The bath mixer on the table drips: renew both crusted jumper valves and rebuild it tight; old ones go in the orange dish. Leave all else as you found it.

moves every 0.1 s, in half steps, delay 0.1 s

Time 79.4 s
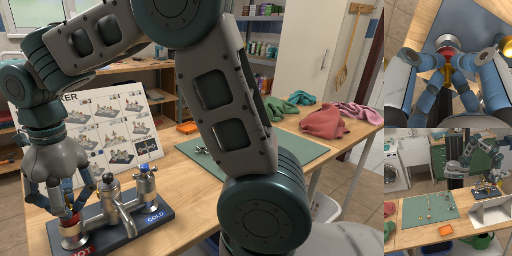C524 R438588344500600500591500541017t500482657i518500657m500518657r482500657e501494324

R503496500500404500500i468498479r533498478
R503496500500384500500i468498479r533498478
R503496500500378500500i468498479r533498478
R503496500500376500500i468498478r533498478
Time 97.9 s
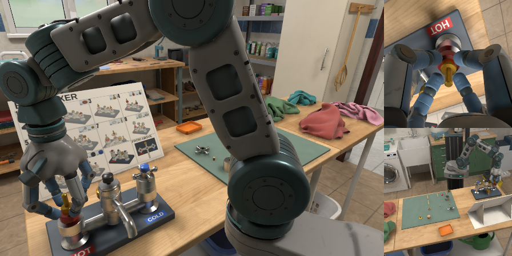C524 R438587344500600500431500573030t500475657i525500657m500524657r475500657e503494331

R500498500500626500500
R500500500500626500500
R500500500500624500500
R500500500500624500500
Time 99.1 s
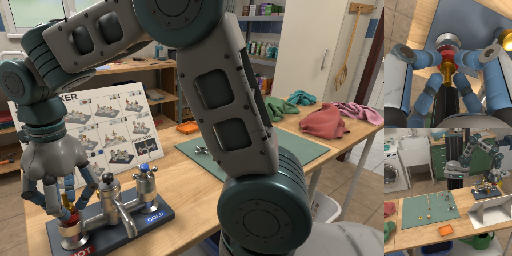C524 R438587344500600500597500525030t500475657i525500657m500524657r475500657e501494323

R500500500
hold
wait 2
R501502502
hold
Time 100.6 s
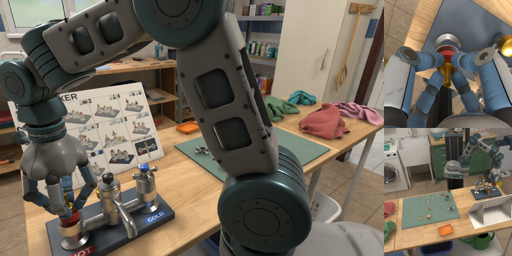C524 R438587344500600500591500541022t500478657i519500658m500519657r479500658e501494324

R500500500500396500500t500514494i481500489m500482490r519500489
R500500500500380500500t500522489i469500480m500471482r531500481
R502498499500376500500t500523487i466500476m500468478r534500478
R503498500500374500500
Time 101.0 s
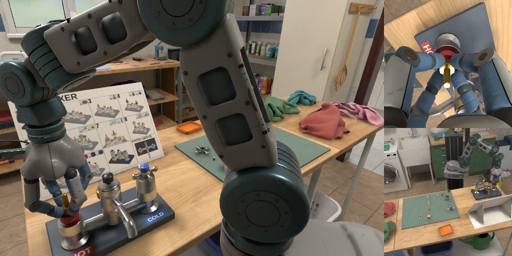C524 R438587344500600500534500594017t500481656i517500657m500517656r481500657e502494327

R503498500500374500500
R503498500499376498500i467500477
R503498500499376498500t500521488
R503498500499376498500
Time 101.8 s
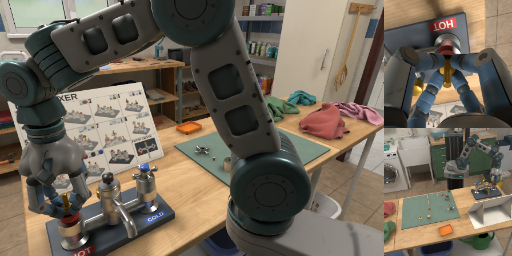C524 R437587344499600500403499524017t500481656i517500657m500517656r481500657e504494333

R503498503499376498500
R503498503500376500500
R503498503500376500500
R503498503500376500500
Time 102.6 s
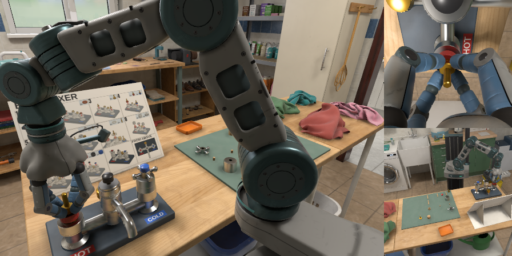C524 R438587344500600500497500400017t500481656i517500657m500517656r481500657e505496338

R500498503500380500500i467501477m501469479r532501479
R500498503500396500500
R500498503500416500500
R500498503500450500500i467501478m501469479r532501479
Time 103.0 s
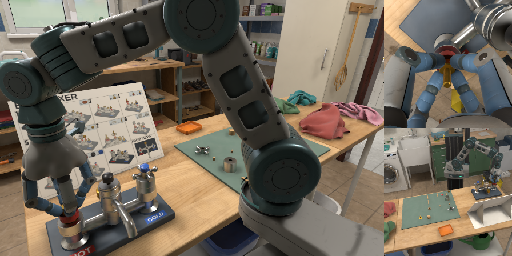C524 R438587344500600500574500433017t500481656i517500657m500517656r481500657e506498340

Ri467501478m501469479r532501479
Ri467501478m501469479r532501479
Ri467501478m501469479r532501479
Ri467501478m501469479r532501479
Rt500511494i482501490m501483490r517501491
R500498503501504502500t500500499i499500500m500499500r499500500
R498498501501514502500t500498500i502500500m500502500r498500500
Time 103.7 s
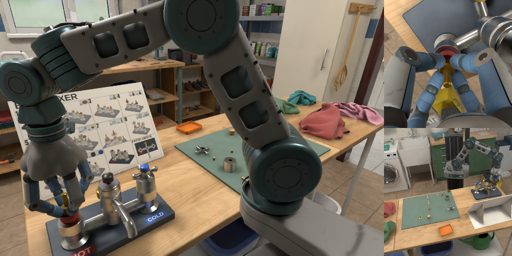C524 R438587344501600500580499440017t500481656i517500657m500517656r481500657e505498340

R498498501500528500500t500496500i504500500m500504500r496500500
R498500501500554500500
R500500500500586500500t500498500
R500500500500610500500t500501500
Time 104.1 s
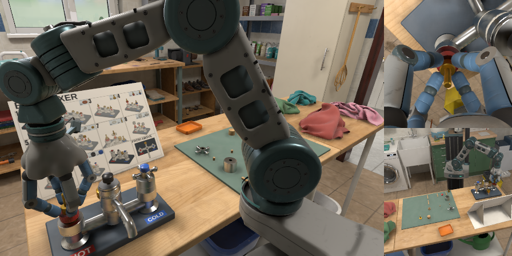C524 R438587344500600500560500420026t500477656i521500657m500522657r477500657e505497340

R500500500500618500500t500501500
R500500500500620500500e497492484
R502498499500620500500
R502500499500618500500r501500500
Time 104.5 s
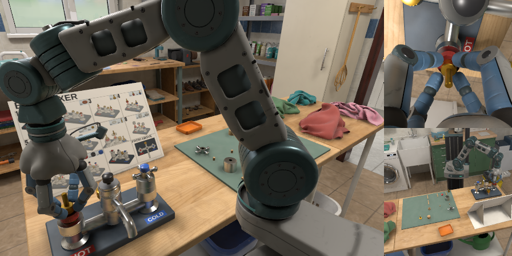C524 R438587344500600500480500402026t500478656i522500657m500522657r476500657e505496337

R501500502500618500500t500499500i503500500m500501500r500500499
R500500503500618500500t500498501m500502500r499500500
R500500500500620500500
R500500500500620500500r499500501
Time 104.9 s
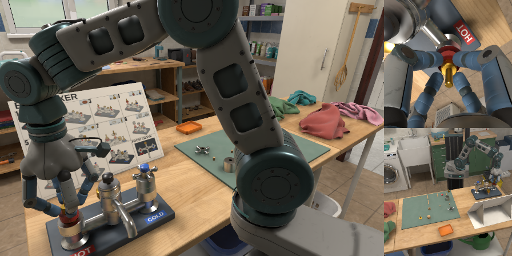C524 R438587344500600500413500450028t500477657i524500657m500523657r476500656e504495335

R500500500500618500500m500501501r499500501
R500500500500618500500t500499500
R502500499500618500500
R502498499500618500500
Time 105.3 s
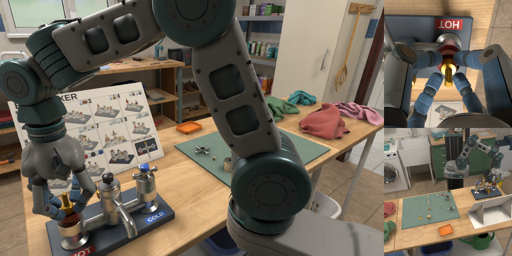C524 R438587344500600500406500533030t500475657i524500657m500525658r475500657e504494332

R500498500500620500500
R500500500500620500500
R500500500500618500500
R500500500500618500500
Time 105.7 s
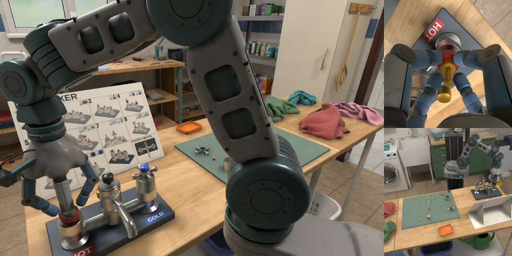C524 R438587344500600500463500593031t500475657i525500657m500525658r475500658e503494329

R500500500500618500500
R500500500501620502500
R500498500501620502500
R500498500500610500500
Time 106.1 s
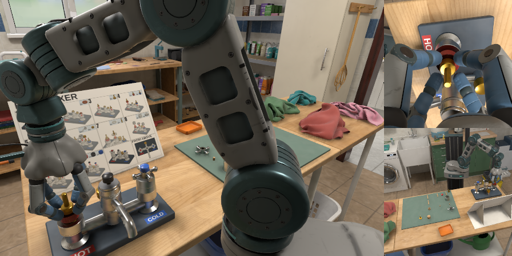C524 R438587344500600500546500589031t500475657i525500657m500525658r475500658e502494326

R501500502500594500500
R501500502500566500500
R502500499500532500500
hold
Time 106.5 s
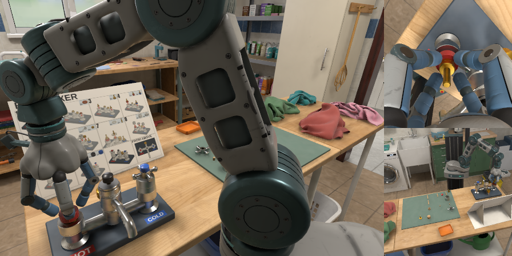C524 R438587344500600500588500548031t500475657i525500657m500525658r475500658e501494324

R500500500
hold
Rt500504500i495500500m500494500r505500500
R500500500500498500500
R500500500500496500500t500504500r505500500
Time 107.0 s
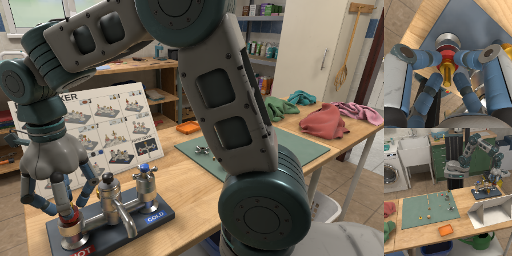C524 R438587344500600500588500548029t500476657i524500657m500524658r476500658e501494324

R500500500500492500500t500504500i495500500m500494500r505500500
R500500500500488500500t500504500i495500500m500494500r505500500
R500500500500478500500t500504498i493500496m500492496r507500496
R500500500500464500500t500512493i480500488m500479487r520500488
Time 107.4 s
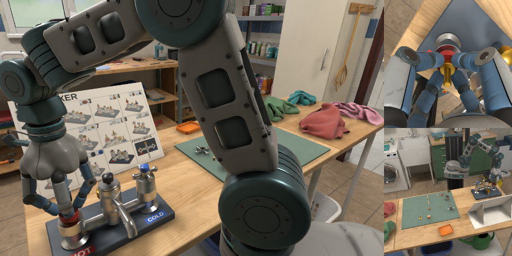C524 R438587344500600500584500554020t500480658i519500658m500519659r480500659e501494325

R500500500500432500500t500520488i469500479m500468478r532500479
R500498500500400500500t500521487i467500477m500466476r533500477
R500498500500384500500i468500478m500467477r533500478
R501498502498382501500
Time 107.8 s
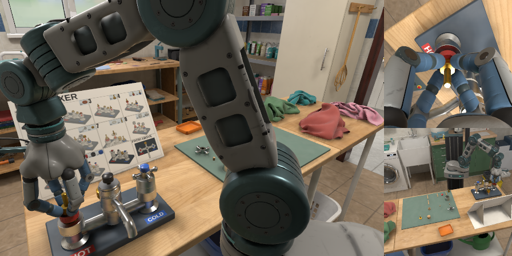C524 R438587344501600500544499590017t500481656i518500657m500517657r482500657e502494327

R501498502498382501500
R501498502500382500500
R503496500500382500500
R503496500499382498500
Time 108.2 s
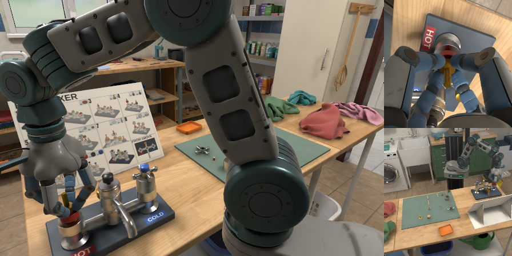C524 R438587344500600501462499593017t500481656i518500657m500517657r482500657e503494330

R503498500499382498500
R503498500500382500500
R503496500500382500500
R503496500499382498500
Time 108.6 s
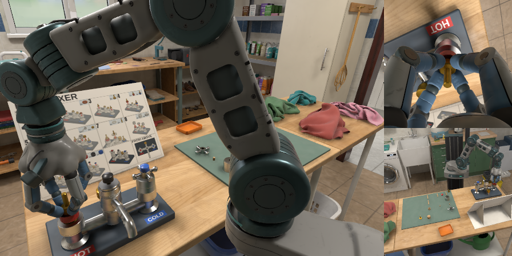C524 R437587344500600501410499543017t500481656i518500657m500517657r482500657e504494332

R503498503499382498500
R503498503499382498500
R503496503500382500500
R503498503500382500500
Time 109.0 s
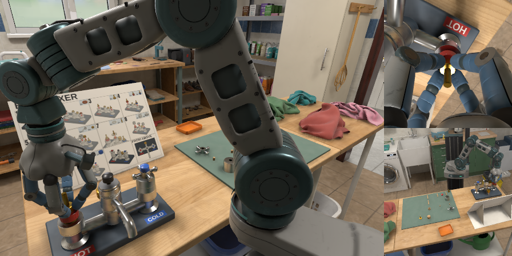C524 R438587344500600500413500451017t500481656i518500657m500517657r482500657e504495336

R503498503500382500500
R503496503500382500500
R503496503500382500500
R503496503500382500500
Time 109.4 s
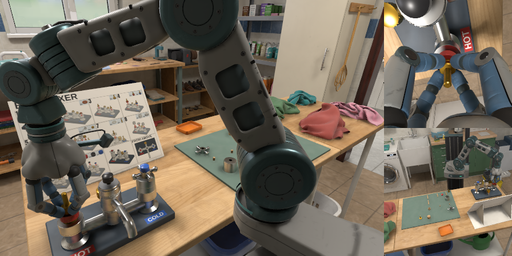C524 R438587344500600499469499405017t500481656i518500657m500517657r482500657e505496338

R501498502501382502500
R500498503501386502500
R500496503500398500500
R500498503502418499500
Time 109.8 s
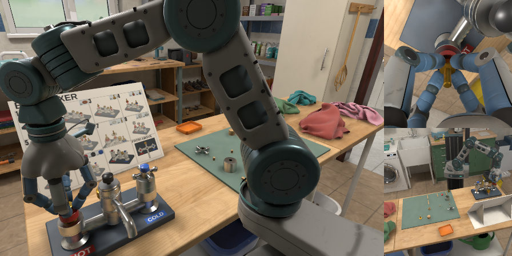C524 R438587344500600500550500414017t500481656i518500656m500517657r482500657e506497340

R501498502501452502500
R501496502501482502500t500519489
R500494503
R498494501
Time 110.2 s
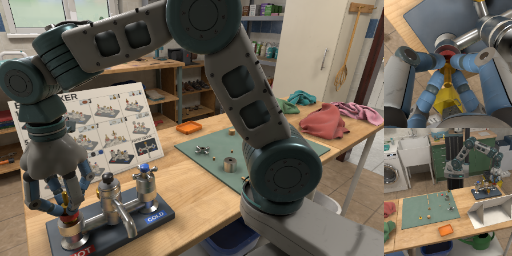C524 R438586344500600500580500440017t500481656i518500656m500517657r482500657e506497340

hold
hold
hold
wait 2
R502498499
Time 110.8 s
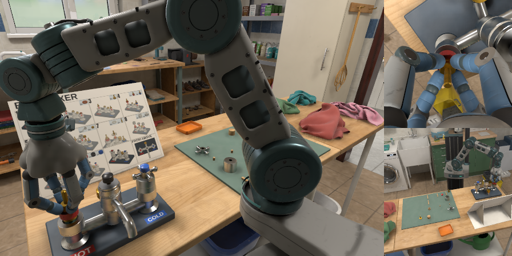C524 R438586344500600500579500439017t500481656i518500656m500517657r482500657e506497340

hold
hold
hold
R500480500
R500460500
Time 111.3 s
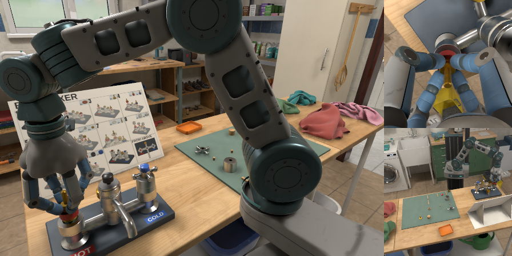C524 R438586344500600500579500439017t500481656i518500656m500517657r482500657e506497340

R502440499
R505430503500502500500
R520420514499508498500
R540420531499516498500
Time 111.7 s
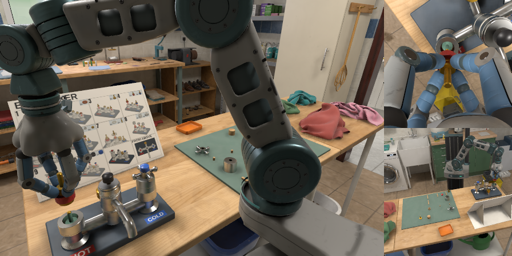C524 R439571345500600500578500437017t500481656i518500656m500517657r482500657e511495340

R567444553500526500500t500519490m500467476
R591472569500536500500
R605490579499540498500e589478518
R609496583499542498500e587482515
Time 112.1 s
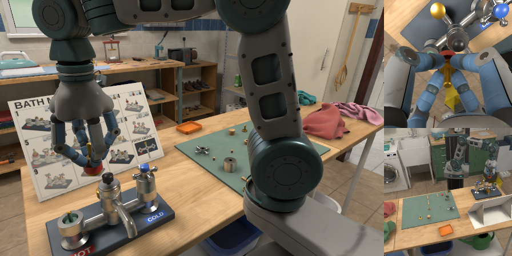C524 R456563358499600500562500421017t500481656i518500656m500517657r482500657e527490344

R607500582500544497500
R610500585502544499500
R612500583502544499500
R610502582499544498500
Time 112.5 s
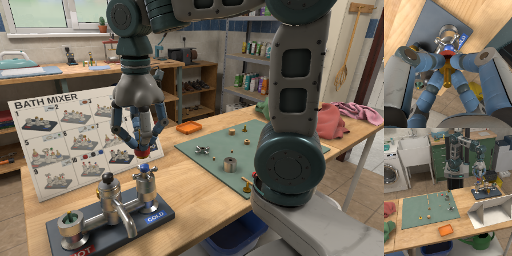C524 R479563375499600500534500406017t500481656i518500656m500517657r482500657e545488346

R607510582499544498500
R607518585502542499500
R607524582502542499500
R606526580500542500500
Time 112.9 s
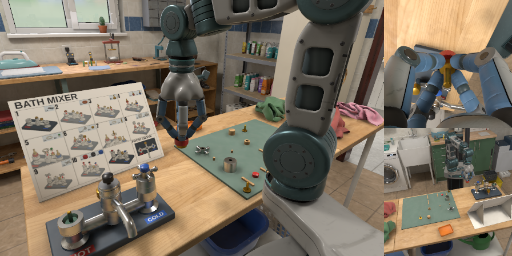C524 R501567392499600500504500400017t500481656i518500656m500517657r482500657e557488347

R607528582499542498500
R607530582500542497500
R606530580502542499500
R606530580502542499500
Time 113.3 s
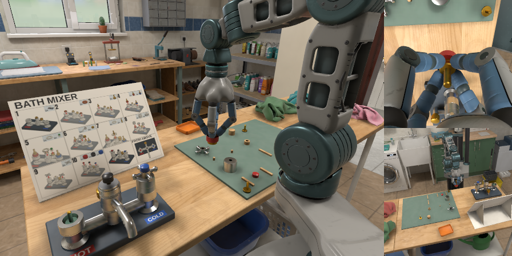C524 R524573409500600499474499404017t500481656i518500656m500517657r482500657e562488352

R607528582502542499500
R606530580502542499500
R602538578503542500500
R594550572503538500500
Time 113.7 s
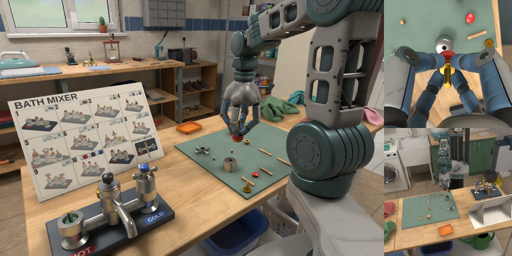C524 R546580425500600499446499416017t500481656i518500656m500517657r482500657e566489362

R570572553502528499500
R543590534502518499500
R519592516
R504580505
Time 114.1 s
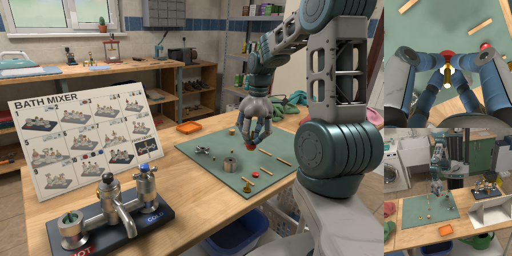C524 R557597434500600499434499425017t500481656i518500656m500517657r482500657e568493374

R497558500
R496538498
R497518500
R499506498
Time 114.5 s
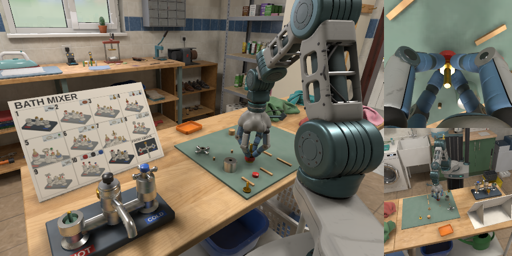C524 R556606434500600500434500425017t500481656i518500656m500517657r482500657e567495379

hold
hold
hold
R500500500500498500500t500510496i483500491m500482490r518500491
Rt500501500i499500500m500501500r499500500
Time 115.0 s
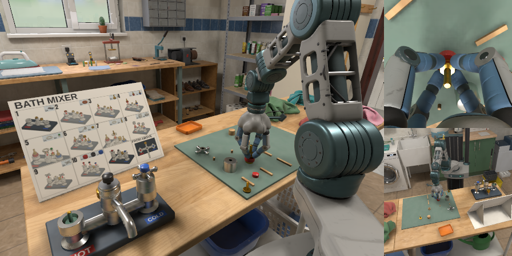C524 R556606434500600500434500425017t500481656i518500656m500517657r482500657e567495379

R500500500500496500500t500498500i502500500m500502500r498500500
R500496500t500496500i504500500m500504500r496500500
R500480500t500493500i507500500m500508500r493500500
R497460497t500492501i508500500m500509500r493500500
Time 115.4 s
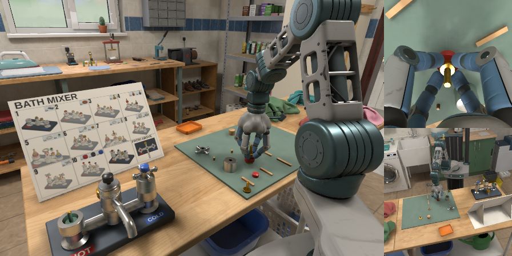C524 R556606434500600500436500423023t500478657i521500657m500520658r479500657e567495379

R489434491t500496500i505500500m500506500r495500500
R476414481t500499500
R450418464500498500500t500501500
R426434445498492501500
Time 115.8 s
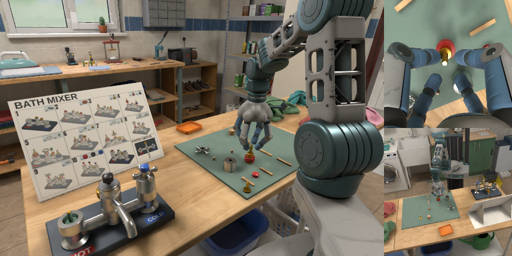C524 R554593432500600501436501423036t500472657i527500657m500527657r473500657e567491371

R406452431497488500500
R397464423497486500500
R393470418499486498500
R394470417499484498500
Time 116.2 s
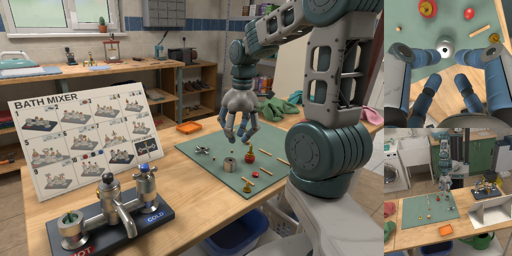C524 R534582417500600501442501418036t500473657i527500657m500527657r473500657e562488355

R395470418498484501500
R394470420498484501500e470498465
R394472420497486500500e465500472
R394472420497486500500e463500479
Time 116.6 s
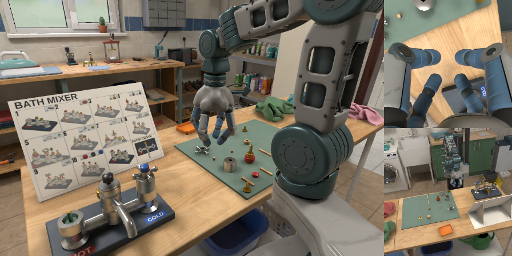C524 R515576402500600501451501413036t500473657i527500657m500527657r473500657e558488349

R395474421498484501500
R395476421498484501500
R393482418498484501500
R393488418500484500500
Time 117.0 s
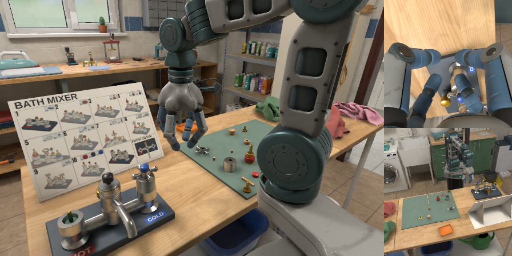C524 R490570383500600500461500408036t500473657i527500657m500527657r473500657e547488345

R393496418500484500500
R393500418498486501500
R393500418498486501500
R393500418498484501500
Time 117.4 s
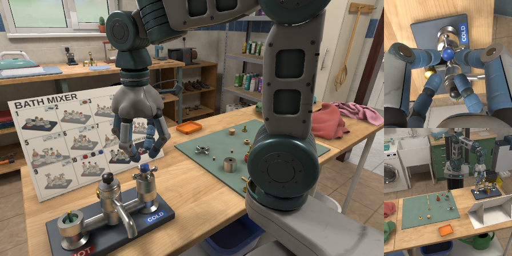C524 R470569368501600500470500404036t500473657i527500657m500527657r473500657e536488343

R394502420498484501500
R399504423500486503500
R413512433501488502500
R429526445501490502500
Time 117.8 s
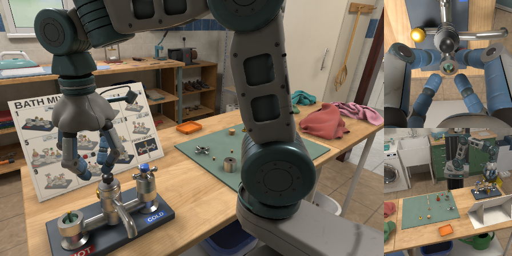C524 R448569352501600500481500402036t500473657i527500657m500527657r473500657e518491339

R456548467
R478566487500498503500
R496576498
R501576502
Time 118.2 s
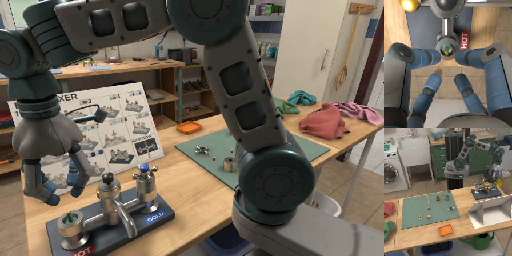C524 R438578344501600500486501401036t500473657i527500657m500527657r473500657e507495336

R501562502
R503542500
R503520500
hold
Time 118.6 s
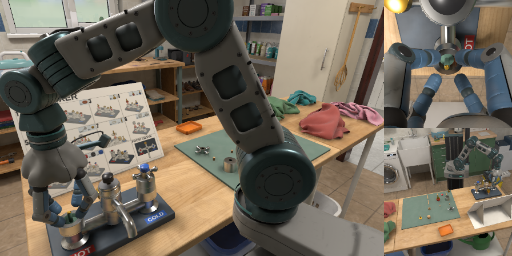C524 R438592344500600500486500401036t500473657i527500657m500527657r473500657e503497337

hold
hold
R500500500t500504500i496500500m500495500r505500500
hold
Rt500504500m500495500
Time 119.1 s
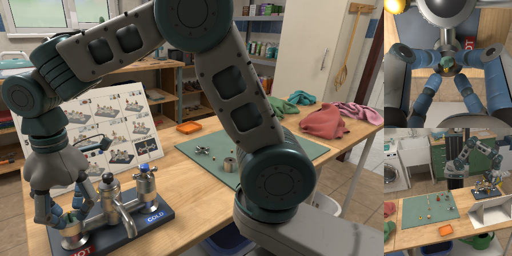C524 R438592344500600500486500401030t500476657i525500657m500525657r476500657e503497337

Rt500504500i496500500m500495500r505500500
Rt500504500i496500500m500495500r505500500
Rt500504500i496500500m500495500
Rt500504500i496500500m500495500r505500500
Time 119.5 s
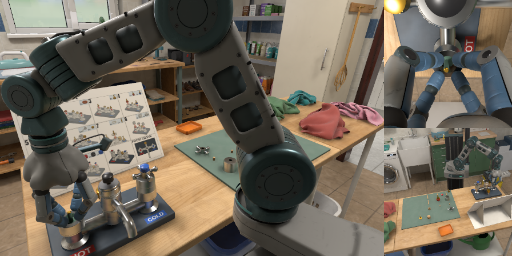C524 R438592344500600500486500401020t500480657i520500657m500519657r481500657e503497337

Rt500504500i496500500m500495500r505500500
Rt500504500i496500500m500495500r505500500
Rt500505500i496500500m500495500r505500500
Rt500505500i496500500m500495500r505500500
